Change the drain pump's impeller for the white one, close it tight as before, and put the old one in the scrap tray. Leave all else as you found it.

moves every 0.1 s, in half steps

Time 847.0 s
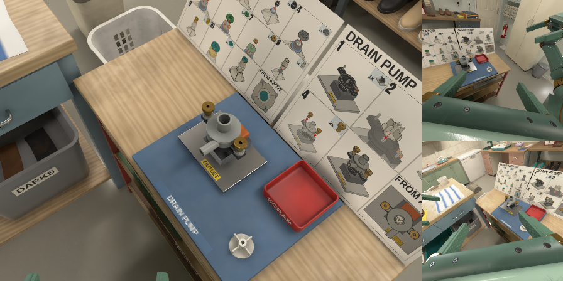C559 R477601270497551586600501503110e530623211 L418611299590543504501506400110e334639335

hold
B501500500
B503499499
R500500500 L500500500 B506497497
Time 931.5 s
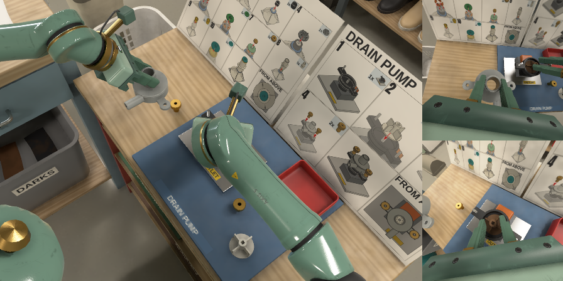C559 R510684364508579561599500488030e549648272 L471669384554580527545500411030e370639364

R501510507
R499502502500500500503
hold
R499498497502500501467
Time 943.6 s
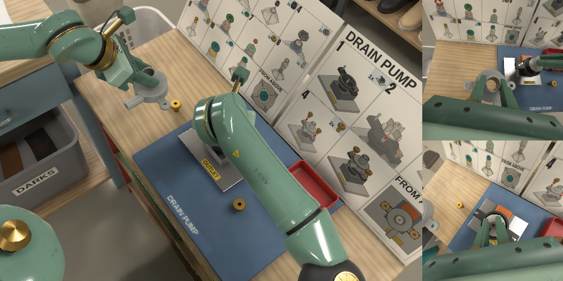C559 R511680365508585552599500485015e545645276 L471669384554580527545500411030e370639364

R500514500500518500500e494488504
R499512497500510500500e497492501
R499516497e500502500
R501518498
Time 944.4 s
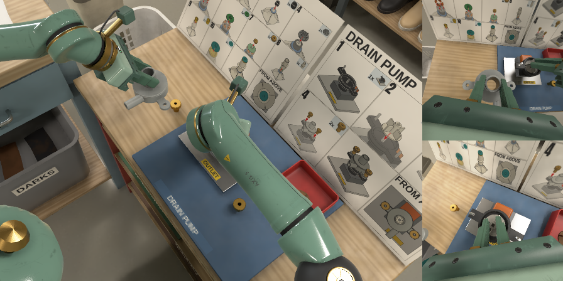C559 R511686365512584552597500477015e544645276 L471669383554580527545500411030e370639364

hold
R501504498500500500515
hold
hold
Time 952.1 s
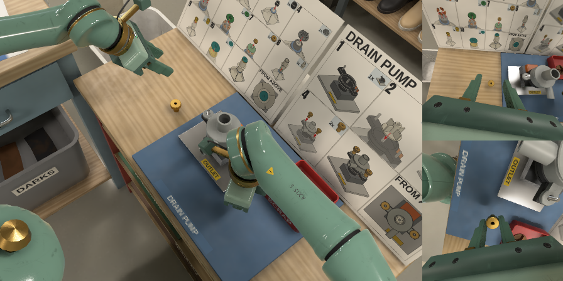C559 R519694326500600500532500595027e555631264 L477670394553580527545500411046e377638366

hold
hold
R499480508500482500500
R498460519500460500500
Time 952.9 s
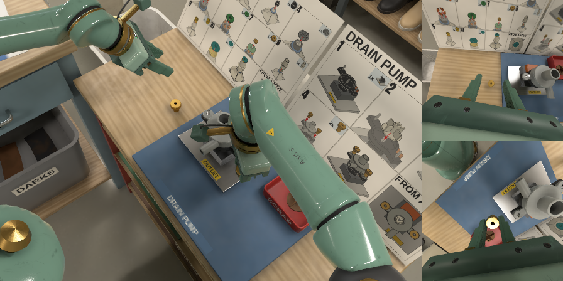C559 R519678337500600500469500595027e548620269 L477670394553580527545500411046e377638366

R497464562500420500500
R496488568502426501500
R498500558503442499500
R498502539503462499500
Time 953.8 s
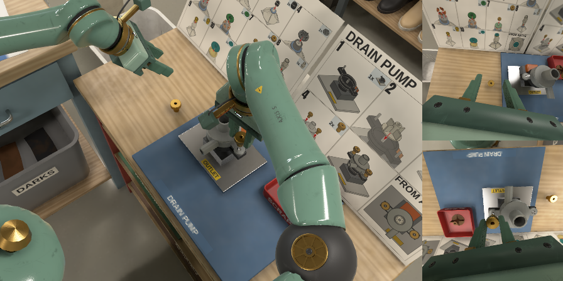C559 R519675351500600500425500566027e534619280 L477670394553580527545500411046e376638366

R502508501
R503516503
R502518501
R500516500
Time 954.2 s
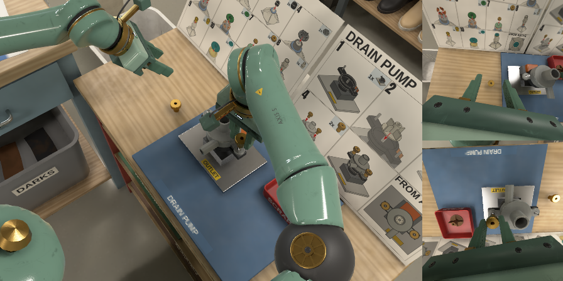C559 R519678352500600500425500566027e534621281 L477670394553580527545500411046e376638366

R498514499
R500512500
R500506500
hold
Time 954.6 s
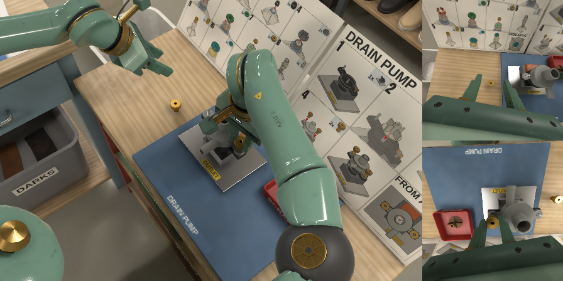C559 R519680352500600500425500566027e534622281 L477670393553580527545500411046e376638366

hold
R500506500
R502508501
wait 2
R502508501500546500500
R502508501500592500500
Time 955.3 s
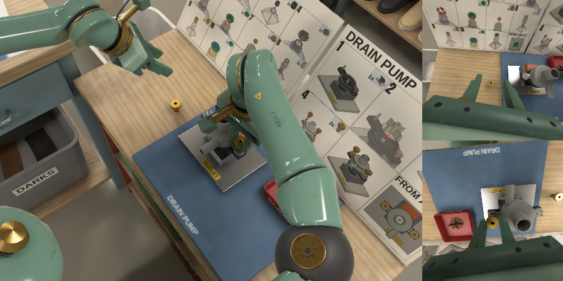C559 R519680352500600500434500575027e534622281 L477670393553580527545500411046e376638366

R500508500499610502500
R500508500499612502500
R500508500499614502500e505516502
R502508501497612501500e504518502
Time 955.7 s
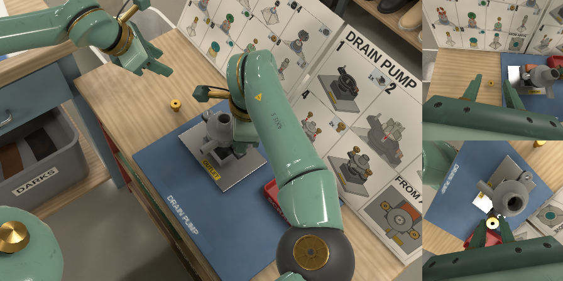C559 R519680352500600500510500599027e535624281 L477669393554580527545500411046e376638366

R502508501497612501500
R500508500498614499500
R500506500500612500500
R502506501500612500500
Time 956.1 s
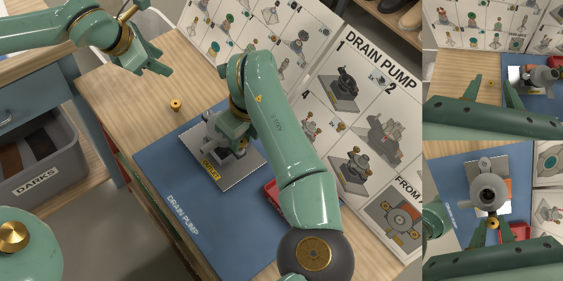C559 R519680352500600500580500560027e535625281 L477670393553580527545500411046e376638366

R502506501497612501500
R502506501499612502500
R502506501500612500500
R502506501499614502500
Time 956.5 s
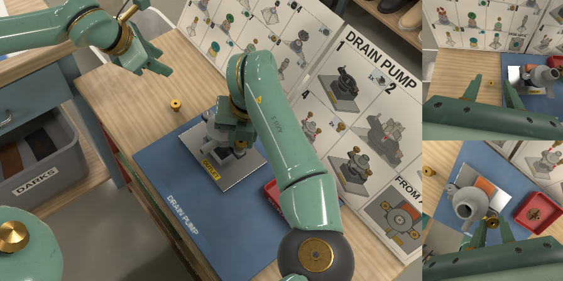C559 R519680352500600500598500481027e536627281 L477669393554580527545500411046e376638366

R500506500499612502500e504518502
R502506501497612501500
R502504501499614502500
R502504501500612500500
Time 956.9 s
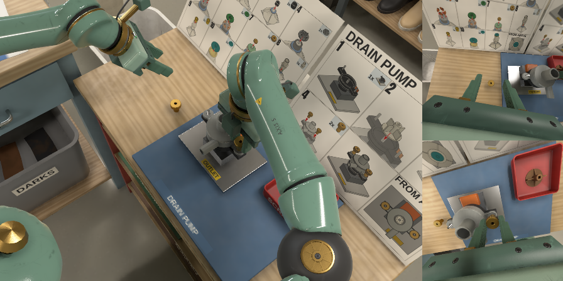C559 R519681352500600500552500415027e536629281 L477669393554580527545500411046e376638366

R502504501498612499500
R502504501498614499500
R502504501499614502500
R502504501499612502500e504522502
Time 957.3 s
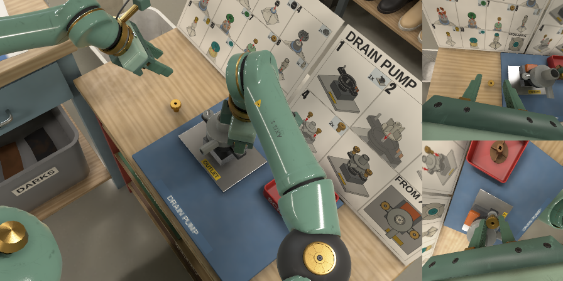C559 R519681352500600500472500404027e536631281 L477669393554580527545500411046e376638366

R502504501497612501500
R502502501497614501500
R502502501499612502500
R502502501500604500500
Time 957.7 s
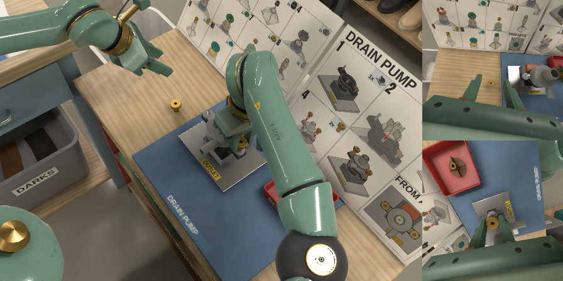C559 R519681352500600500410500456027e536635282 L477669393554580527545500411046e376638366

R503502499500566500500
R502502501500526500500
hold
hold
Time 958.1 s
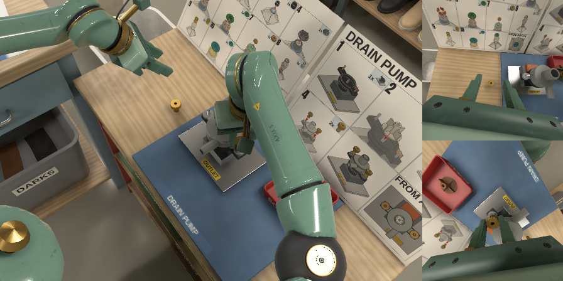C559 R519681352500600500401500484027e536636282 L477669393554580527545500411046e376638366

R502502501500500500514
R503502499500500500509
hold
hold
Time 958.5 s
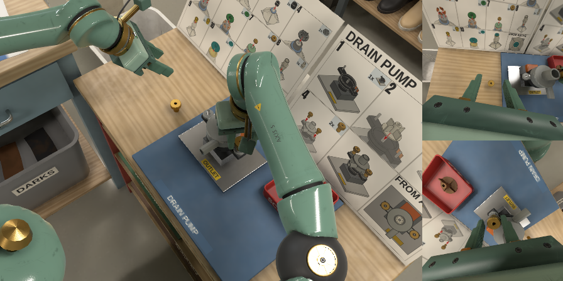C559 R520681352500600500401500484036e537636282 L477670394553580527545500411046e376638366

R496498498500494500500
R498500499500456500500
R500500500502412501500
R500498500502392501500
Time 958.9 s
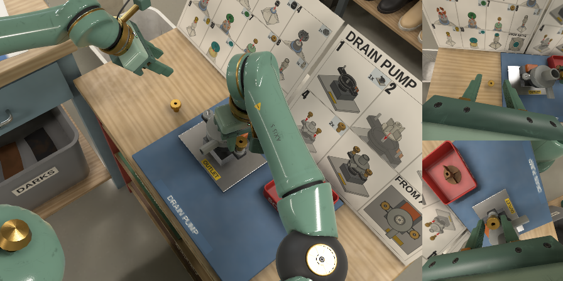C559 R519681352500600500412500453036e537635282 L477670394553580527545500411046e376638366

R499496497500390500500
R499498497501390498500
R498498499503390499500
R498500499503390499500
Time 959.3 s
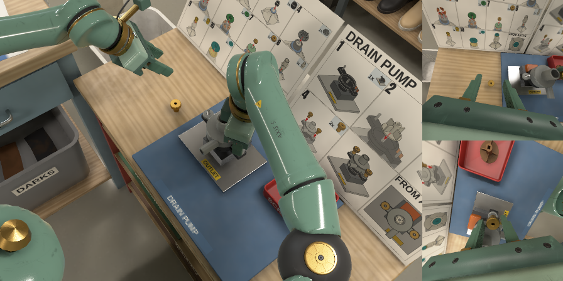C559 R519681352500600500475500403036e536631281 L477670394553580527545500411046e376638366

R500498500501390498500
R501498498500390500500
R499498497500390500500e498494499
R498498499502390501500
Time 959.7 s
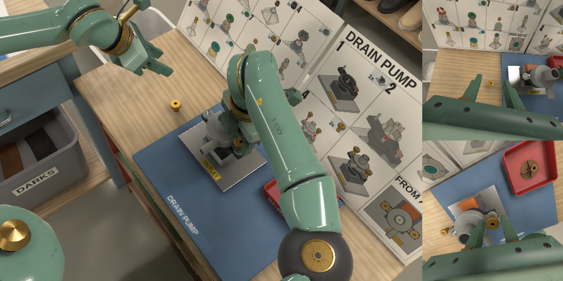C559 R519681352500600500554500416036e536629281 L477670394553580527545500411046e376638366

R498498499503390499500
R500498500503390499500
R501498498500390500500
R501500498500390500500
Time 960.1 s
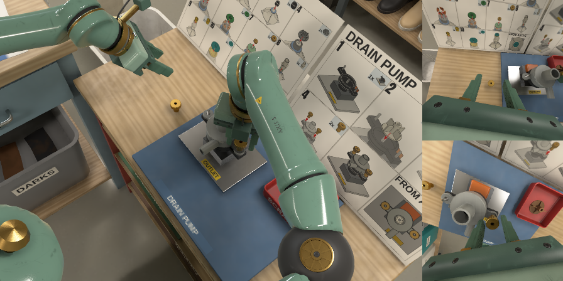C559 R519681352500600500598500482036e535627281 L477670394553580527545500411046e376638366

R498498499502390501500
R498498499502390501500
R500498500503390499500
R498498499503392499500
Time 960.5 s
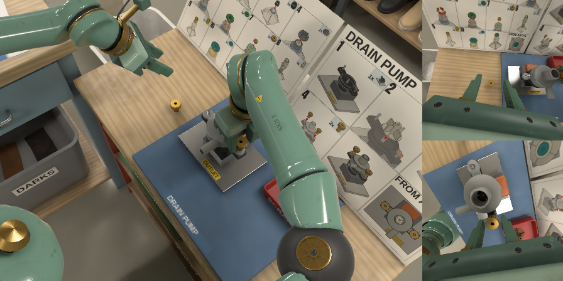C559 R519681352500600500580500560036e535625281 L477670394553580527545500411046e376638366

R499498497500390500500
R499498497500390500500
R500498500502390501500
R500498500503390499500
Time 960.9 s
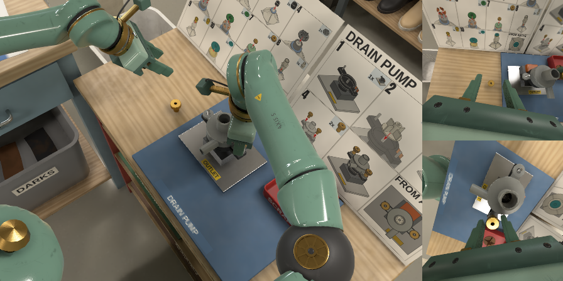C559 R519681352500600500510500599036e535623281 L477670394553580527545500411046e376638366

R501500498501390498500
R499498497500390500500
R498498499500398500500
R500498500500434500500
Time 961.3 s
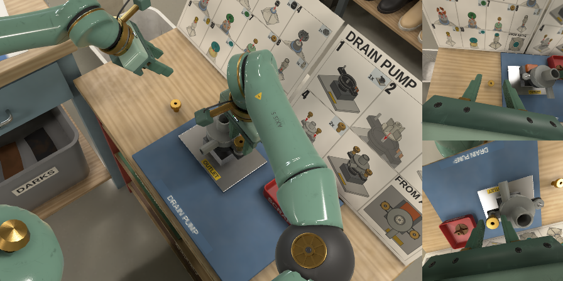C559 R519681352500600500436500576036e534622281 L477670394553580527545500411046e376638366

hold
hold
R499500497500500500464
hold
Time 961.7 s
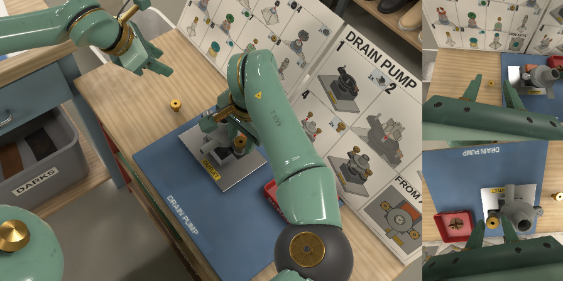C559 R519681352500600500428500569034e534622281 L477670394553580527545500411046e376638366

hold
hold
R500498500500508500500
R500498500500546500500
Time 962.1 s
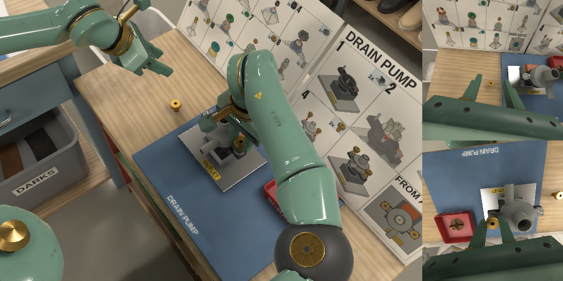C559 R519681352500600500432500574027e534622281 L477670394553580527545500411046e376638366

R500498500500588500500e505508498
R500498500500608500500
R501498498500610500500
R500498500500610500500
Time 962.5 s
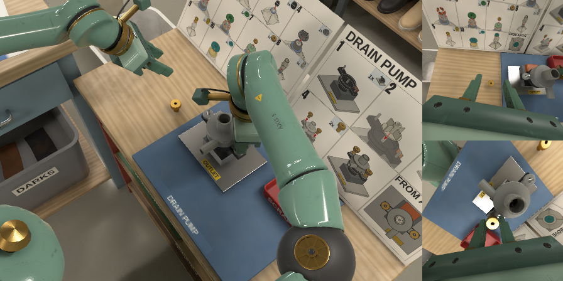C559 R519681352500600500504500600027e535623281 L477670394553580527545500411046e376638366

R500498500498610499500
R500498500497610501500
R500498500499610502500
R500498500499612502500e504512500
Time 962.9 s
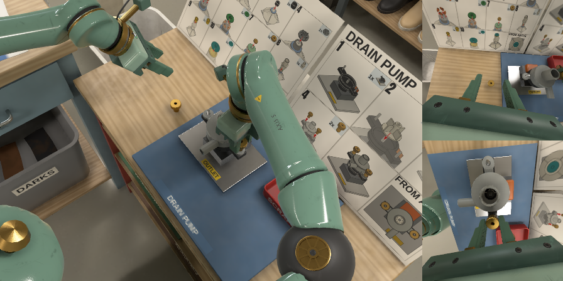C559 R519681352500600500576500565027e535624281 L477670394553580527545500411046e376638366

R500498500499610502500
R500498500499610502500
R500498500497610501500
R500498500499610502500
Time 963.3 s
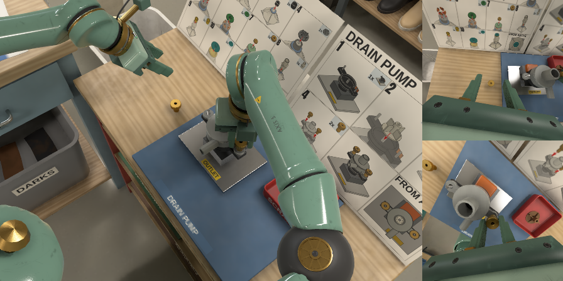C559 R519681352500600500599500488027e535626281 L477670394553580527545500411046e376638366

R500498500499610502500
R500498500499612502500
R500498500500610500500e504516502
R500498500500610500500
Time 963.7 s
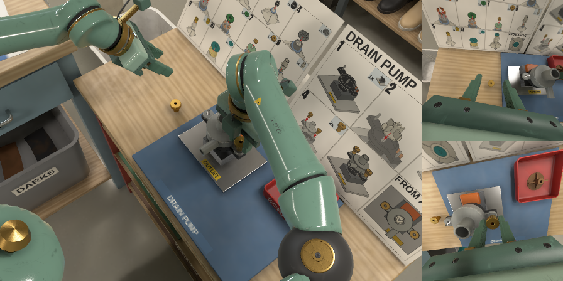C559 R519681352500600500559500419027e536629281 L477670394553580527545500411046e376638366

R500498500499610502500
R500498500499610502500
R500498500500610500500
R500498500500610500500
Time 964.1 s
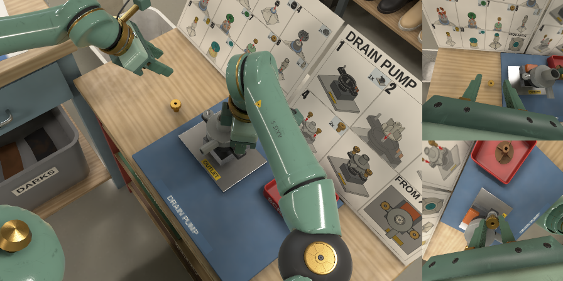C559 R519681352500600500480500402027e536631281 L477670394553580527545500411046e376638366

R501498498499610502500
R501498498497610501500
R501498498497612501500
R500498500499610502500
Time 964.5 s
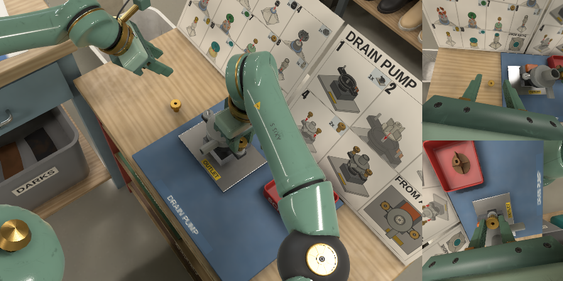C559 R519681352500600500415501448027e537634282 L477670394553580527545500411046e376638366

R500498500499602502500e498518504
R500498500499564502500
R500498500499524502500
hold
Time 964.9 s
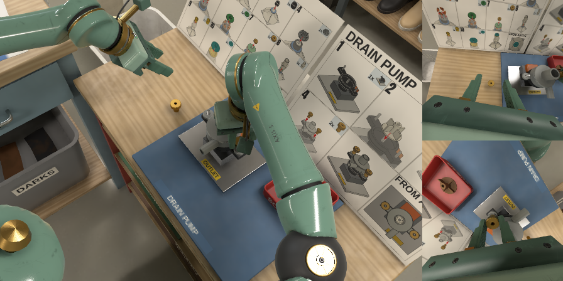C559 R519681352501600500401500485027e536636282 L477670394553580527545500411046e376638366

hold
R501498498500498500514
R501498498500498500509
hold
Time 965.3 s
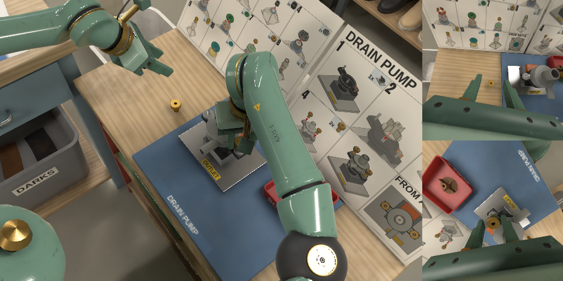C559 R519681352501600500401501484036e537636282 L477670394553580527545500411046e376638366

R498498499
R498498499499492502500
R498498499502454501500
R498498499502414501500
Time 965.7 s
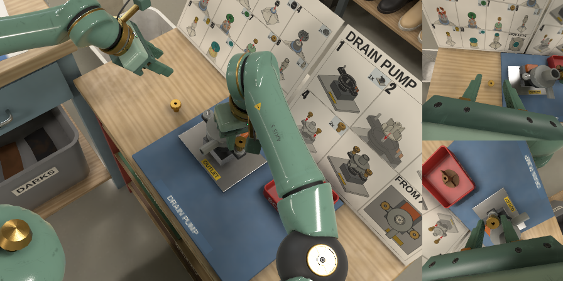C559 R519681352500600500408500462036e537635282 L477670394553580527545500411046e376638366

R499498497500394500500
R499500497501390498500
R500500500503390499500
R500498500502390501500
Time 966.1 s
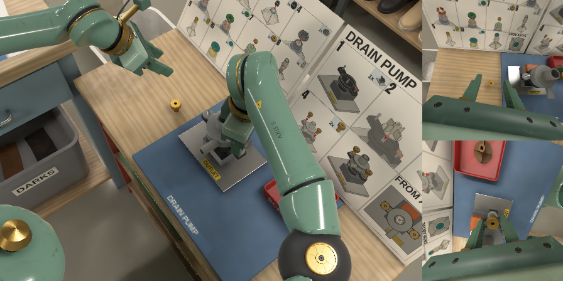C559 R519681352500600500464500407036e537632282 L477670394553580527545500411046e376638366

R500498500500390500500
R498498499501390498500
R499498497503390499500
R501498498503390499500
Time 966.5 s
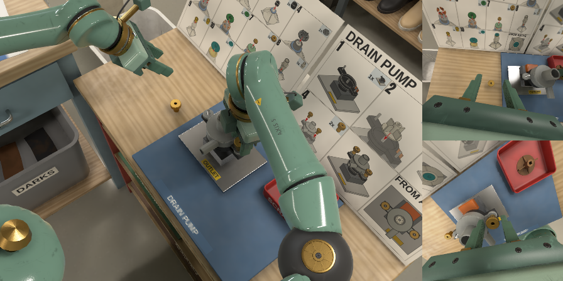C559 R519681352500600500544500410036e536629281 L477670394553580527545500411046e376638366

R501498498502390501500
R498500499500390500500
R498498499501390498500
R498498499503390499500
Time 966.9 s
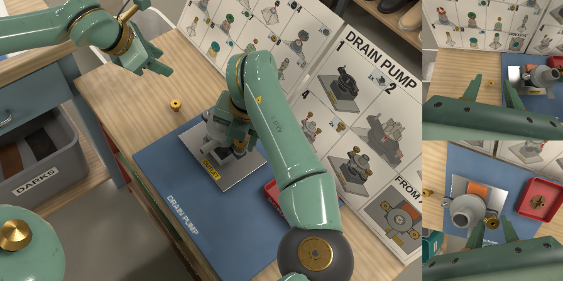C559 R519681352500600500596500472036e535627281 L477670394553580527545500411046e376638366

R501498498502390501500
R500498500500390500500
R498498499501390498500
R498498499502390501500
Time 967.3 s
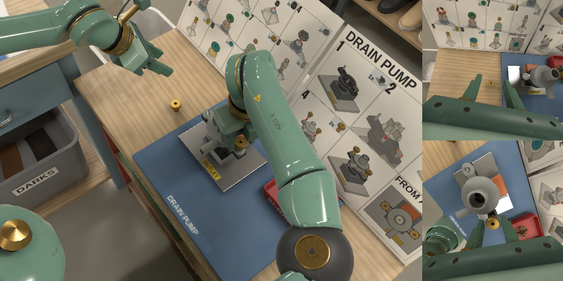C559 R519681352500600500586500551036e535625281 L477670394553580527545500411046e376638366

R501500498502390501500
R501500498502390501500
R498498499500390500500
R500498500501390498500
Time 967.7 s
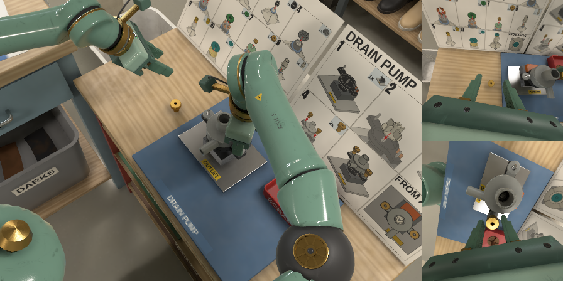C559 R519681352500600500520500598036e535623281 L477670394553580527545500411046e376638366

R498498499503390499500
R501498498502390501500
R501500498500390500500
R498500499501396498500
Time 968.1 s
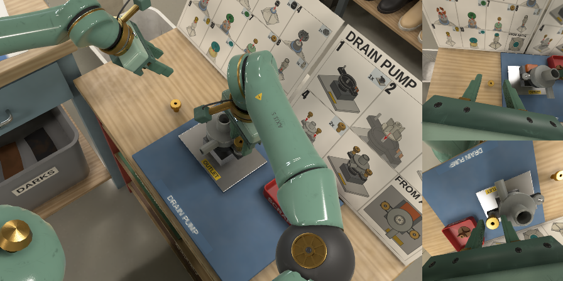C559 R519681352500600500443500582036e534622281 L477670394553580527545500411046e376638366

R498498499501434498500
hold
hold
R501498498500500500464
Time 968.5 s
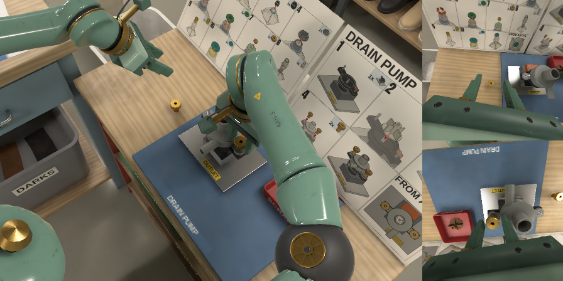C559 R519681352500600500428500569036e534622281 L477670394553580527545500411046e376638366

hold
hold
R498498499
R498498499500508500500
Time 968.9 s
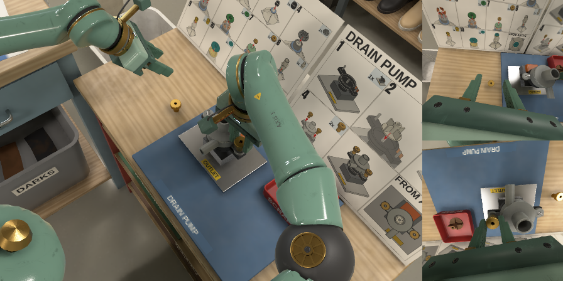C559 R519681352500600500428500569027e534622281 L477670394553580527545500411046e376638366

R498498499499546502500e502508501
R498498499499588502500
R498498499500608500500
R498498499500610500500
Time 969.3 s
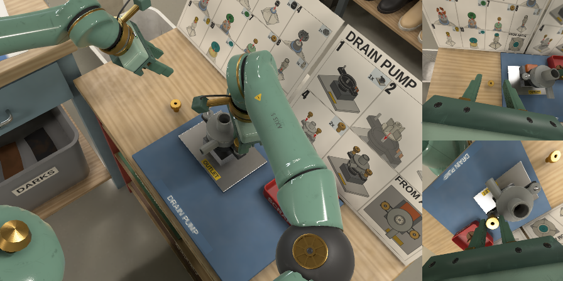C559 R519681352500600500484500599027e534623281 L477670394553580527545500411046e376638366

R498498499499610502500
R498498499499610502500
R498498499500610500500
R498498499498610499500e501512503
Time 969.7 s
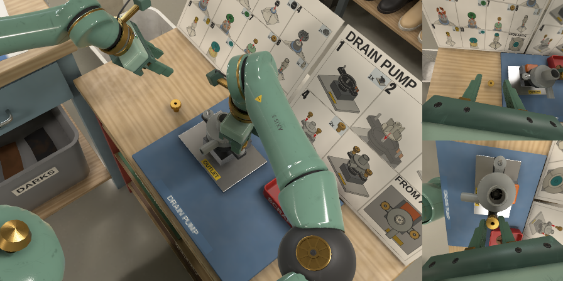C559 R519681352500600500561499579027e535624281 L477670394553580527545500411046e376638366

R498498499497610501500
R498498499499610502500
R500498500499610502500
R500498500499610502500
